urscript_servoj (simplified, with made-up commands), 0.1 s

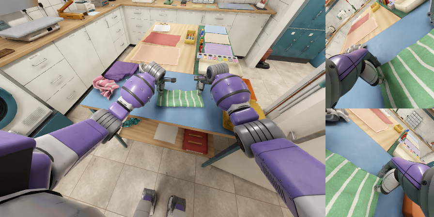R joints 66 8 -32 57 21 -66 15, 652 -100 18, -7 -1 -100, 99 13 -7, 23, tips 15 28 124, 21 66 125, 4 66 125, -13 66 122. L joints 56 13 -31 78 11 -79 35, 599 129 18, -7 -1 -100, -99 -13 7, 23, tips 15 -28 124, 21 -65 125, 4 -66 125, -13 -66 122. Torso joints 496. Base. Camera 121 16 500, 58 13 -80, 21 -98 0
right: servoj([1.1604, 0.1400, -0.5660, 0.9871, 0.3671, -1.1575, 0.2637])
right: rq_move(194)
right: set_thumb([0.015, 0.028, 0.124])
right: set_index([0.021, 0.066, 0.125])
right: set_middle([0.004, 0.066, 0.125])
right: set_ring([-0.013, 0.066, 0.122])
left: servoj([0.9726, 0.2339, -0.5473, 1.3653, 0.1935, -1.3780, 0.6033])
left: rq_move(195)
left: set_thumb([0.015, -0.028, 0.124])
left: set_index([0.021, -0.065, 0.125])
left: set_middle([0.004, -0.066, 0.125])
left: set_ring([-0.013, -0.066, 0.122])
set_torso([0.496])
set_base([0.000, 0.000, 0.0000])

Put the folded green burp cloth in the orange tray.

right: servoj([1.1849, 0.1258, -0.5649, 0.9363, 0.3703, -1.1382, 0.2509])
right: rq_move(195)
right: set_ring([-0.013, 0.066, 0.121])
left: servoj([1.0011, 0.2216, -0.5449, 1.3102, 0.1983, -1.3546, 0.5890])
left: set_ring([-0.012, -0.065, 0.122])
